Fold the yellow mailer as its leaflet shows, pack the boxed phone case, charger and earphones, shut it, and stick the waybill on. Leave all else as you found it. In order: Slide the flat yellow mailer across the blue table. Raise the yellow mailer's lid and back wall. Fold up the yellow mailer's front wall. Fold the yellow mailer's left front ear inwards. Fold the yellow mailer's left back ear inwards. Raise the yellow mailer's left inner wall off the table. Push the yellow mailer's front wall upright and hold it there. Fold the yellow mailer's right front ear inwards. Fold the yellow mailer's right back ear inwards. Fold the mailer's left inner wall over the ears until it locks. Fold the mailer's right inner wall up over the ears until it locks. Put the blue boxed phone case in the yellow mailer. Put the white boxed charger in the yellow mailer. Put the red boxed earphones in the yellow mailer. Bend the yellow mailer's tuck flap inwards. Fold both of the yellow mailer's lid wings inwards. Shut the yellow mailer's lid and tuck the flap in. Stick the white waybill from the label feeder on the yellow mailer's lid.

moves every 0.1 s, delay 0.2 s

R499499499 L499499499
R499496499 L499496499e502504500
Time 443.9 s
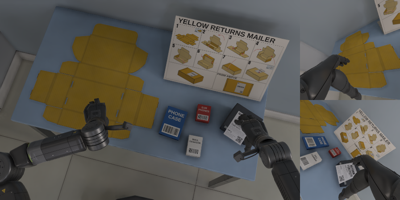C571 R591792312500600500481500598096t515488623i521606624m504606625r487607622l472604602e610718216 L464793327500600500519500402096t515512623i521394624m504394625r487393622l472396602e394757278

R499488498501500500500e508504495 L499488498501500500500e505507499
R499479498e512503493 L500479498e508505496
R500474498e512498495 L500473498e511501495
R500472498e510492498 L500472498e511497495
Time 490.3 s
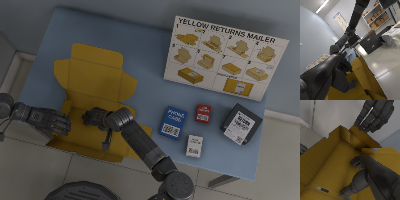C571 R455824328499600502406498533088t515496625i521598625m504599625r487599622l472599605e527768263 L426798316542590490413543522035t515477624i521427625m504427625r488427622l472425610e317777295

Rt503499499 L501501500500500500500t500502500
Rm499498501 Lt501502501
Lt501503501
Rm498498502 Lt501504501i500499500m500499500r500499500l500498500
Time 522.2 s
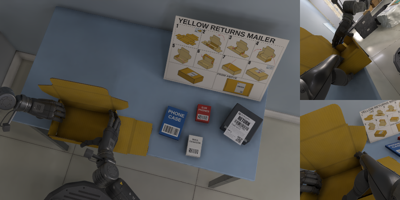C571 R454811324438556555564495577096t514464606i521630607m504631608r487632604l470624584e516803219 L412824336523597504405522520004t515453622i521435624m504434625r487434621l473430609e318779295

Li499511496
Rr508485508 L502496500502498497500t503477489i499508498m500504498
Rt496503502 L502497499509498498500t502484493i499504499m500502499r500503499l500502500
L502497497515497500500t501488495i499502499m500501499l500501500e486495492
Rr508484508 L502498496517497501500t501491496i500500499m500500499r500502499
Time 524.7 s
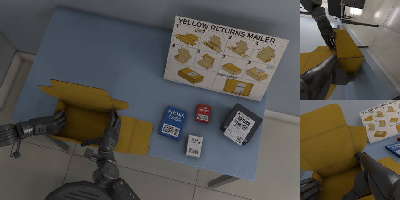C571 R455811325439557555564494577096t514464606i521630607m503629609r486630605l470624584e517803219 L413822336515570570402502519007t516457624i521435624m504435625r488434621l473431609e310785281

R499494500t498501501r511486506 L501507499t501481492i500506498m501504498
R499484500t499501501m488507494r511487506 L500508499
R500472501t501500500m489508494r512487506 Lt502480492i500504499r500501500l500501500
R500472501t503499499 Lt502481492m500503499
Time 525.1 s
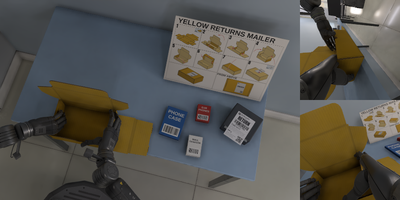C571 R455810324439557555564495577096t513464607i521630607m502629609r486630605l470624584e516803219 L413822336515569571402502519006t516457624i521436624m504436625r488435621l473431609e310785280

R501485501m490510493r512488506 Lt502483493i500506499
Rm490511492r512488506 Li500508498r500502500l500501500
Rm491512491r512489506 L498506500501501501500m500504499
Rm491513491r513489505 L496506501501502501500
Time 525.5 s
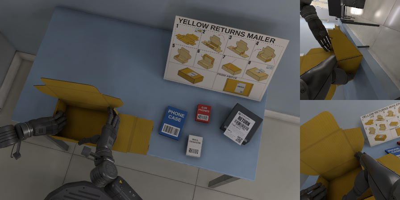C571 R454801324438556555564495577096t514464606i521630607m502627610r486629605l470624584e517802223 L413822336516569571402503519004t516454623i521434624m504435624r488435621l473432609e310785280

Rm491514490r513490505 L495506501501503502500
Rm491514489 L495507501500503502500
Rm491515489r511490505 L494507501500503501500
Rm490516488r510490505 L494506501
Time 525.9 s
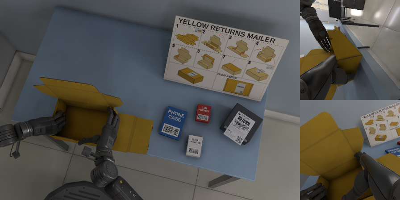C571 R454801324438556555564495577096t515464606i521630607m503627611r489629605l470624584e518802223 L413822336518569570403502522004t516454624i521434624m504435624r488436621l473433609e309784281

Rr509491505 L495506501501502501500r500502499l500501500
Rm489517487
Rm489518486r508491505
Rr508491505
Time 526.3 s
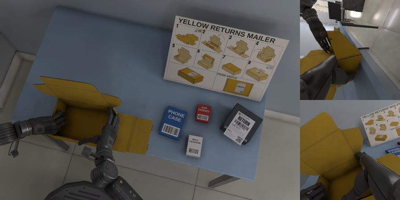C571 R454801324438556555563495577096t515464606i521630607m504627610r490630605l470624584e518802223 L412822336519569570403502524004t516454624i521434624m504435624r488437621l473433609e309782282

Ri500499501m500503498r498501500
Rt500504505i500494507m500500501r498499501
Rt503511510i500488511m500496505r498497504l500498503
Rt499518514i500482514m499486512r499486511l500494507
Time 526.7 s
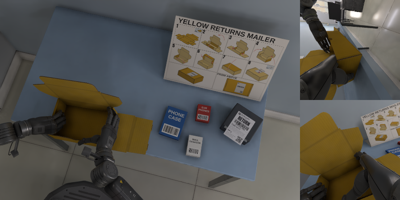C571 R454801324438556555563495577096t515464606i521629607m505627610r488631604l470624584e518802223 L412822336519569570403502524004t516454624i521434624m504436624r488437621l473434609e309782282

Rt501519512i500483511m499482513r500482513l502485514
Rt502514508i500487507r500479513l502483515
Rt500508503i500492503m499490505r501484509
Rm499492503r501486507 L497506500
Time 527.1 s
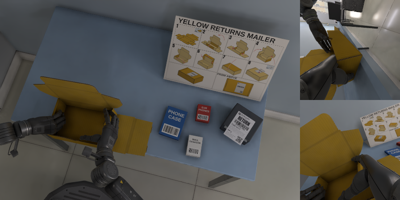C571 R455801324439556556564494576096t515483621i521612622m505613622r486621614l471615595e518802223 L412822336519569570403502525004t516455624i521434624m504436624r488437621l473434609e308782282

Rr502489505l501497502
Rm499495502r503488505
Rm498497501
Rr502494502 Lt500484493r500501500l500501500
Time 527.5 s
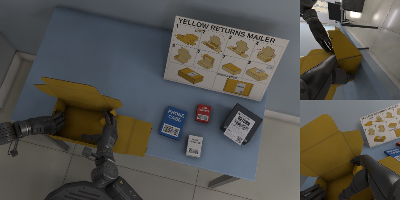C571 R455801324439556556565494576096t515488623i521606624m505605626r486608622l472605602e517802223 L412822336519569570403502525004t516455624i521435624m504436624r488437621l473434609e308782282

hold
R499500501r501499500
Rm499499500r501501499
Rm499499499r501502499
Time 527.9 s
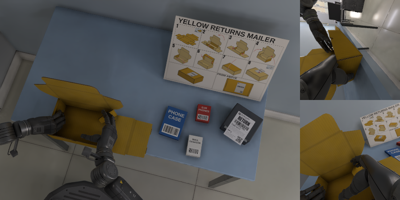C571 R455801324439556556564494576096t515488623i521606624m504605626r488601624l472604602e517802223 L412822336519569570403502525004t516455624i521435624m504436624r488437621l473435609e308782282

Rm499500499r501503498
Rr500504498
Rr500504498
Rr500505499
Rm499500500
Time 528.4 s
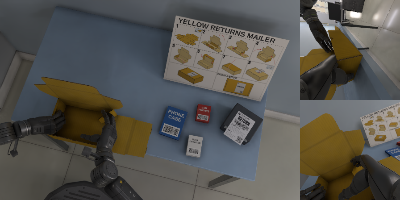C571 R454801324438556555564495577096t515488623i521606624m504605625r488603622l472604602e517802223 L412822336519569570403502525004t516455624i521435624m504436624r488437621l473435609e308782282

Rr500504499
hold
hold
Rm499500500
Rr500502500
hold
hold
Rm499501500r500501500
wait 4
Rr500500499
Rr500500499
Rr500499500
Rr500500501
hold
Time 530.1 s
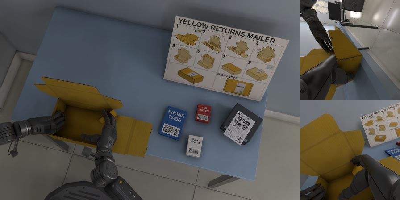C571 R454801324439556555564495577096t515488623i521606624m504606625r487608621l472604602e517802223 L412822336519569570403502524004t516455624i521435624m504436624r488437621l473435609e308782282

hold
hold
Rm500501500r500499500
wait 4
Rr501500500
Rm500500501
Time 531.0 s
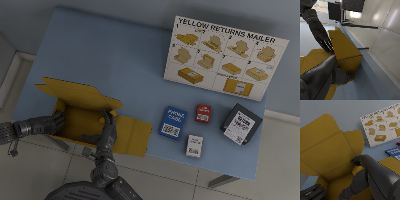C571 R454801324439556555564495577096t515488623i521606624m504607625r487607622l472604602e517802223 L412822336519569570403502525004t516455624i521435624m504436624r488437621l473435609e308782282

Rm500499500
Rm500499500
Rm500500499r500499500
hold
Rm499501500
hold
hold
hold
hold
hold
hold
hold
Rm499500500r500501500
hold
hold
hold
Lt499484493m500503499
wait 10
Rr501500499
hold
hold
hold
hold
Rr500501501
hold
hold
hold
hold
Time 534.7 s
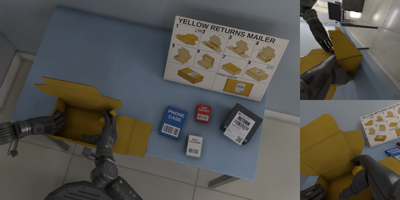C571 R454801324438556555564495577096t515488623i521606624m504606625r488607622l472604602e517802223 L412822336519569569403502525004t515455624i521435624m504436624r488437621l473435609e308782282

hold
Lt500485493i499509497r500502500
hold
Rr499501499
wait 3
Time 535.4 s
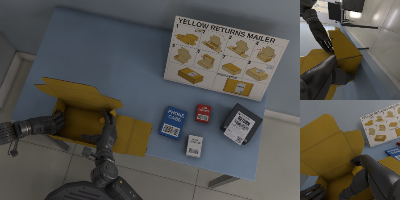C571 R454801324438556555564495577096t515488623i521606624m504606625r488607622l472604602e517802223 L412822336519569569403502525005t515455624i520435624m504436624r488438621l473435609e308782282

Li500508498m500502500r501503499
Rm500500499
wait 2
Rr501500501
hold
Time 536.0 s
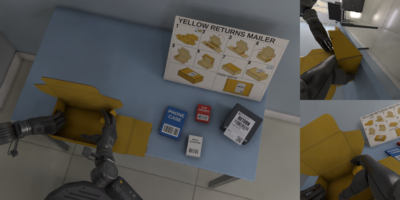C571 R454801324438556555564495577096t515488623i521606624m504606625r487607621l472604602e517802223 L412822336519569569403502525005t515455624i520435624m504436625r488438621l473435609e308782282

Rm499500501r501499501
hold
Rr500499500
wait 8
Rr501499499
hold
hold
hold
Rr499501501
hold
Rm500500501
hold
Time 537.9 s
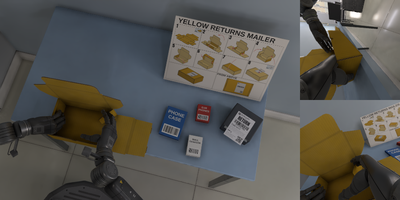C571 R454801324438556555564495577096t515488623i521606624m504606625r487607622l472604602e517802223 L412822336519569569403502525005t515455624i520435624m504436625r488438621l473435609e308782282

Rm501500500
Rm500500499
hold
hold
Lr500501499
hold
Rr501500499
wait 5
Rm499500501r500500501
hold
hold
hold
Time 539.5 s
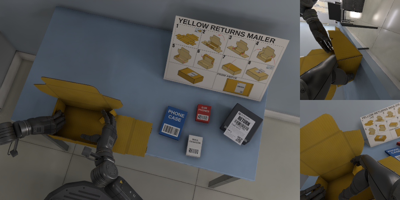C571 R454801324438556555564495577096t515488623i521606624m504606625r488607621l472604602e517802223 L412822336519569569403502525005t515455624i520435624m504436625r488438621l473435609e308782282

Rm499500500 Lt500485494r499500500
hold
hold
hold
hold
Rm499499499
Rr500500499
hold
Rm499500500
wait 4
Rr501500501
hold
hold
Rm500500501
hold
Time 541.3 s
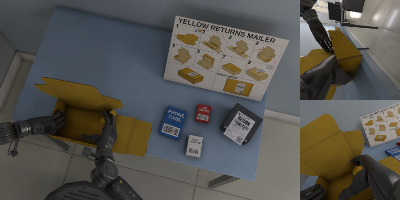C571 R455801324439556555564495577096t515488623i521606624m504606625r488607622l472604602e517802223 L412822336519569569403502525005t515455624i520435624m504436625r487437621l473435609e308782282

hold
Rm499500500
hold
hold
hold
hold
Rr500501499
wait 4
Li501508498m500503499r501501500
hold
hold
Rm500500499r500500501
hold
hold
hold
Rr500499500
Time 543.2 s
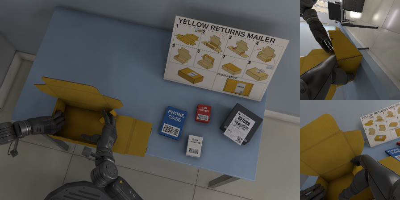C571 R455801324438556555564495577096t515488623i521606624m504606625r488607622l472604602e517802223 L412822336519569569403502525005t515455624i521435624m504436625r488437621l473435609e308782282

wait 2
Rm500500501
hold
L498506500502501503500t499488495i499506498m500502499
Rm499500500 L499505500502501506500t499490496i499504498m500501499
Rr500500499 L500505499502501507500t499492497i500504499
L500504499503501508500t499493497r499500500
Rm501500500 L500504499503500507500t499493498i500504500m500500501
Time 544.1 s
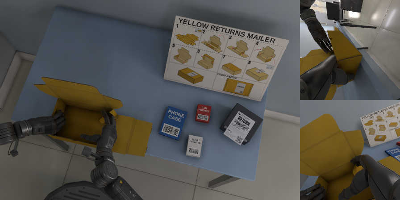C571 R454801324439556555564495577096t515488623i521606624m504606625r487607622l472604602e517802223 L412822336517569570403498525005t515456624i521435624m503436624r488438621l473435609e309782283

Rm501500500r501500500 L500504500502500506500t499494498
L499504500502500505500i500503499
Lm500501499
hold
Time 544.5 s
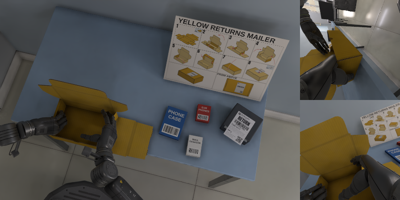C571 R454801324438556555564495577096t515488623i521606624m504606625r487607621l472604602e517802223 L412822336511569571404490525006t515456624i521434625m503435625r487437621l473435609e312783284

hold
Lt500495498
hold
hold
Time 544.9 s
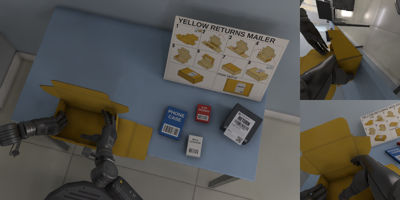C571 R454801324438556555564495577096t515488623i521606624m504606625r488607621l472604602e517802223 L412822336510569572404487525006t515456624i521434624m503435624r487437621l473435609e312783285

Li500503500
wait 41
Lm501500500r501501500
hold
hold
hold
hold
hold
hold
hold
hold
hold
hold
hold
hold
Lt501495498r500502499
hold
hold
L498504500
hold
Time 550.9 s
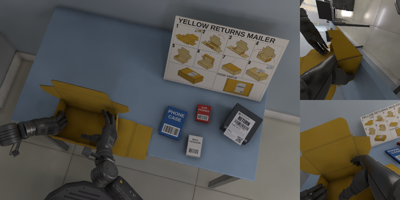C571 R454801324438556555564495577096t515488623i521606624m504606625r488607621l472604602e517802223 L412822336510569572404487525006t516456624i521434625m504435625r488437621l473435609e312783285

Lm500501500r500501500
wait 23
R509499499497495495500t500504501i500497501m500499500r500498500l500499500e521484504 L498500500
R518499497495489490500t500512502i500488502m500493500r500492500l500495503 L498497500t500498500i500501500
R523498496495487488500t500517502i500483502m500488500r500487500l500492504 L499497500t500501500i500499500m500499500r500499500
R523499495495487488500t500514501i500486501m500488500r499487500 Ll500499500
R522498495495487488500t500510500i500489500m500488500r499487500l500493503 Lt500502499i500498500m500498500r500498500l500498500
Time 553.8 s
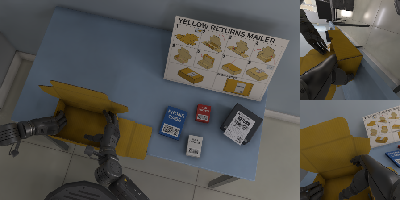C571 R458801324439562549558493581096t515492624i521602625m504605625r488604621l472603603e525795225 L412821336509569572404487525007t516456624i521434625m504435625r488437621l473435609e312783285

R522498496494487488500t500509500i500490500m500488500r500487500l500494503 L500500500499500501500t500502500i500498500m500497500r500497500l500497500
R522498496494487488500t500511500i500489500m500488500r500487500l500490503 L501499501493499502500t500504500i500496500m500495500r500495500l500495500
R521498496495487488500t500511500i500489500m500488500r500488500l500486502 L503498502488499502500t499516500i500490500m500490500r500490500l500490500
R521498496495487488500t500509500i500495500m500488500r500495500l500486501 L505498502485498503500t499523500i500485500m500486500r500488500l500486500
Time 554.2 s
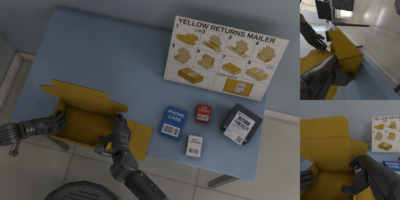C571 R466801321442574534542491590067t515506625i521586626m504591625r487589621l472595607e538780225 L412821336509568572404487525010t516458624i521433625m504434625r488436621l473434609e312783285

R521499496495487488500t500506500i500495500m500495500r500495500l500489500 L504498502484498503500t499521500i500487500r500488500
R521499496494487487500t500502500m500495500r500496500l500497500 L504497501484498503500i500493500m500494500r500494500l500495500
R520498495496487488500t500501499i500496499m500499499l500498500 L504498501484498503500t500506500i500500501m500500501r500499500l499500500
R519497491502486493500t500509498i500494499m500495499 L504498502484498503500i500503500m500503500l500501500
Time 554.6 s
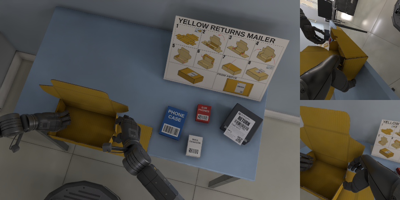C571 R477801319453587515520494598041t515519625i521575626m504575625r487577621l472577610e544768226 L414821336504582557404487525044t515478624i521418625m504420625r488423621l473420609e317781292

R519497487508486497500t500501500i500499500m500499500 L504498502484498503500i500504500m500504500l500501500
R519498484511487499500i500501500 L505497502485498503500i500504500m500503500
R518499484512487500500 L504498502485498504500i500503500
R518501485511486500500 L504499502484498504500
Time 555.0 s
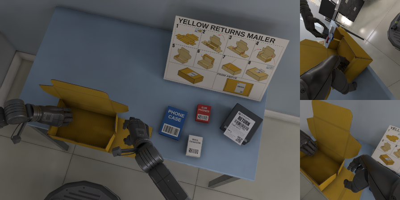C571 R486801315462592508499491600031t515525624i521570625m504572625r487573621l472576610e548760220 L415821336499593536404489525049t515484624i521419625m504421625r488422621l473419609e323779298

R518504486511486500500 L504499502485498503500
R516506488511488500500 L502502501491498501500
R513507489510490500500 L501507500
R511508490509490499500 L500510499500500500500
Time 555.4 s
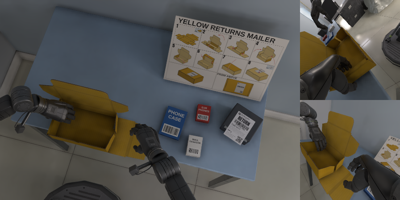C571 R494801309460590516480474595036t515521625i521572625m504573625r487573621l472576610e551750209 L417821336493599514404489525047t515484624i521422625m504422625r488422621l473420609e330778303

R510511490509489499500 L500510499
R510513490510488500500e496515491 L500509499
R509515491511487500500e494523490 L499509500
R509518491512487500500e492529490 Li500497501
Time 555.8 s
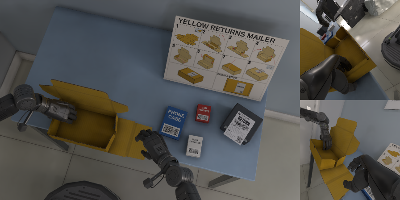C571 R500806304458588522466462586036t515521625i521572625m504573625r487573621l472576610e550748204 L418823336493599511404490525046t515484624i521424625m504422625r488422621l473420609e332779303

R506520492512487500500e489535492 Li500495501
R504522493512487500500e486540495 Li500494502
R503522495512486499500e485538500
R501523496511486499500 Li501493502
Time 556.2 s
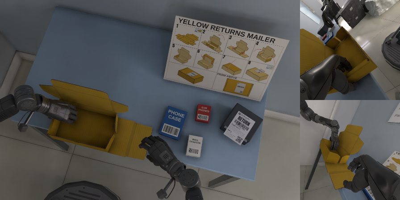C571 R503813300453583528451448571036t515521625i521572625m504573625r487573621l472576610e547760200 L419824336494599511404491525045t515484624i521426624m504422625r488422621l473420609e332779303

R498523498511487499500 Li501492502
R495522499510488499500 Li501491501
R490515502507492499500 L497509500
R485507504 Li500490501
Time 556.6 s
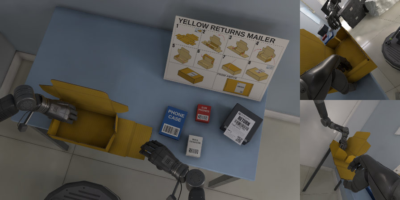C571 R504823298447579533439438550036t515521625i521572625m504573625r487573621l472576610e541775202 L419824336494599511404491525045t515484624i521426625m504422625r488422621l473420609e332779303

R483503505 Li500490501
R483500505499499500500 Li500489501
R488487504498497499500 Li501488501
R493472503498494497500e513481506
